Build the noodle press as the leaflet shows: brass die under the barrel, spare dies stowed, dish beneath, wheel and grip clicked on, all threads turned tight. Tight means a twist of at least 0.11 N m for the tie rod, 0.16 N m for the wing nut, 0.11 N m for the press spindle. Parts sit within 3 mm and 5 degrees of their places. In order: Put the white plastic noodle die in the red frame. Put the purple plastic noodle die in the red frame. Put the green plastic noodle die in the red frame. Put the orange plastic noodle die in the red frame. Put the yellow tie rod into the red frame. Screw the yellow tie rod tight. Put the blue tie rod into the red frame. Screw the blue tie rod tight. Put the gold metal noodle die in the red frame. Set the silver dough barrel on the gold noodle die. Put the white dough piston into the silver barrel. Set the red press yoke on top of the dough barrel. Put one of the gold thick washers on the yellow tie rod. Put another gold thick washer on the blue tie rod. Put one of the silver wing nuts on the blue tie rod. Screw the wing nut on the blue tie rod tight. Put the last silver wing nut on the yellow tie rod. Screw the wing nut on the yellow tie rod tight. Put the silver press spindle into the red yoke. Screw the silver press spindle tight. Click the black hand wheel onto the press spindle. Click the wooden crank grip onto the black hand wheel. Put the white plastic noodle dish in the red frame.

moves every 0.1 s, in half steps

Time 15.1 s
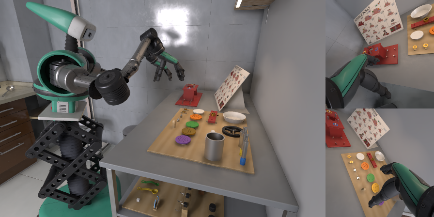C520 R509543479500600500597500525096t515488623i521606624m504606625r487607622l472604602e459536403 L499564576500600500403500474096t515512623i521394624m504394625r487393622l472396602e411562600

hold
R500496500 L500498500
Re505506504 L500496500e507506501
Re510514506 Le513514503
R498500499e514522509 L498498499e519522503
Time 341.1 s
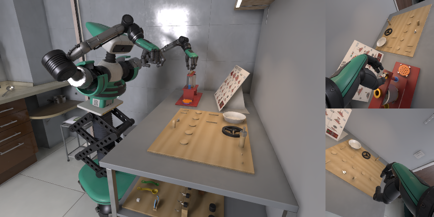C520 R490529465505600498595495470017t517524606i517570608m506543574r490540566l479539559e401521431 L550546593500600500436499577023t515471624i524433625m506434624r490459560l479461554e475529660

L501498498498390499500t500503501m500498501r500499504
L501498498500390500500r500500504l500500502e502472488
L501498498500388500500t500501500r500499503
L501498498501388498500r500500502l500500502
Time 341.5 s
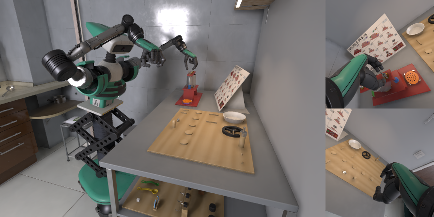C520 R490528465505600498595495470017t517524606i517570608m506543574r490540566l479539559e401521431 L550546593500600499400500510027t515474625i524432625m506432625r490459564l479461557e475525659

L501500498503388500500
L501500498502390501500r500501501l500500502
L501500498502390501500r500501501e541450417
L501500498502388501500
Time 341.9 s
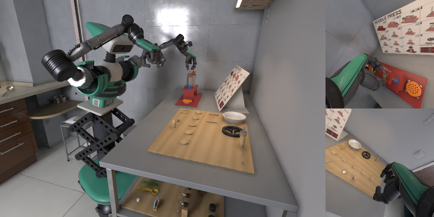C520 R490529465505600498595495470017t517524606i517570608m506543574r490540566l479539559e401521431 L551546592500600499423500437028t515475624i524432625m506432625r490460565l478461560e482516646

L500500500502388501500e533454405
L500502500500392503500e514436397
L499500502500402503500e498430394
L499496502502418501500e494446404
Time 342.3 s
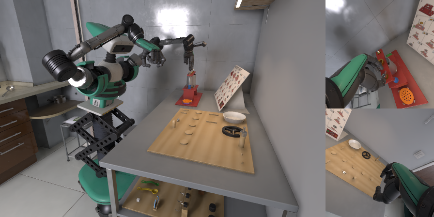C520 R490529465505600498595495470017t517524606i517570608m506543574r490540566l479539559e401521431 L551547593500600499488499401028t515475624i524432625m506432625r490460566l478461560e486504626

L500494500501452498500
L500496500500482500500
Le498498493
hold
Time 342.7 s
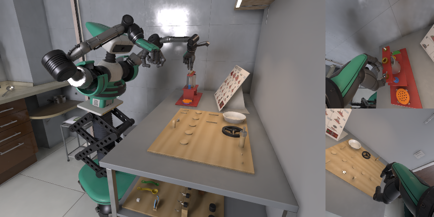C520 R490529465505600498595495470017t517524606i517570608m506543574r490540566l479539559e401521431 L551546593500600500510500400028t515475624i524432625m506432625r490460566l478461560e485501618

hold
L500518497t500498500i500502500m500503500
L500534497501502498500t500492500i500507500m500508500
L500532500503512500500t500493500m500505500
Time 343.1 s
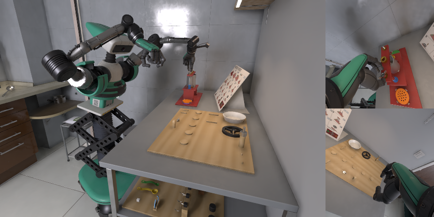C520 R490529465505600498595495470017t517524606i517570608m506543574r490540566l479539559e401521431 L551549592500600500509500400022t515472624i524435625m506436625r490460566l478461560e486501618

L500514500502528501500t500495499i499502500m500502499l501500499e498508527
L498504499499556502500t500500501i499501500m500502500l501500500e489508553
L497500500499582502500t500498500i500504500m500505500e484520581
L497498500500602500500t500497500i500499500e482540602
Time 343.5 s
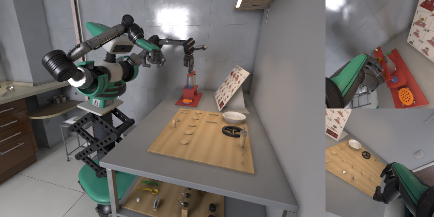C520 R490529465505600498595495470017t517524606i517570608m506543574r490540566l479539559e401521431 L551552592499600500473500404014t515468625i524438626m506440625r490460566l479461560e484503629

L498500499500612500500i500501499m500501499e483564611
L500500497498616499500t501492497i499505498m500502498r500500499l500500498e480578608
L498500499500616500500t501486495i499509497m500505497r500500497
L497498500500616500500t501488496l501500497e468582585
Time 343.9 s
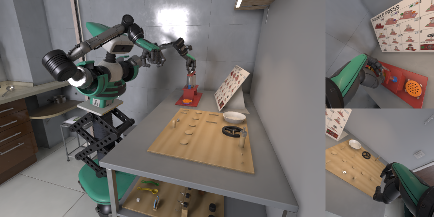C520 R490528465505600498595495470017t517524606i517570608m506543574r490540566l479539559e401521431 L551552592499600500411500454010t515465624i524438625m506441624r490460564l479461558e480517650

L497498500500618500500t501487496i499508498m500506498r500500497
L499500502500618500500t501492498i499506499m500504499r500500497l501500497
L497498500500618500500t502491497m500504498r500500497
L497500500500618500500t502488496i499506498r500500497l500500498e489524517
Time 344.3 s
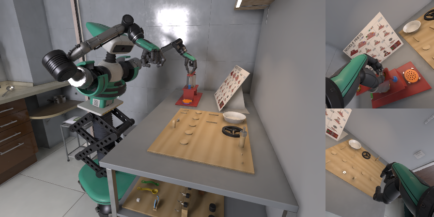C520 R490528465505600498595495470017t517524606i517570608m506543574r490540566l479539559e401521431 L550552592499600501406499535010t515465624i524439625m506442625r490460561l479461555e474530661

L499500502500618500500t502487495m500506497r500499497l500500498
L499500502500616500500t502486495i499507497l500499498
L499500502499616502500i499508497m499507497r500499498l500499498
L497498500499610502500i499508498e548484452
